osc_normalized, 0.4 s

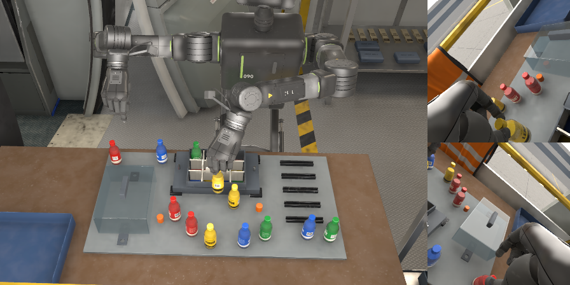R 399 -428 214, 6 0 -100, 100 0 6, 20, tips 15 23 125, 15 71 125, 6 44 75, -10 40 66, -22 39 60. L 578 -145 174, 5 -3 -100, -86 50 -6, 3, tips 15 -32 124, 16 -56 126, 7 -44 64, -9 -41 57, -21 -40 52. Base. Camera 1337 -131 1087, -69 -2 -73, -3 100 0

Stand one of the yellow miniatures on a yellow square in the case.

[0.003, -0.001, -0.001, 0.000, 0.000, 0.000, 0.59, 0.000, 0.000, 0.000, 0.000, 0.000, 0.000, 0.000, 0.000, 0.000, 0.000, 0.000, 0.000, 0.000, 0.000, 0.000, -0.516, -0.087, 0.093, 0.000, 0.000, 0.000, 0.99, 0.000, 0.000, 0.000, 0.000, 0.000, 0.000, 0.000, -0.007, -0.004, -0.003, -0.016, -0.009, -0.003, -0.010, -0.007, 0.000, 0.000, 0.000]
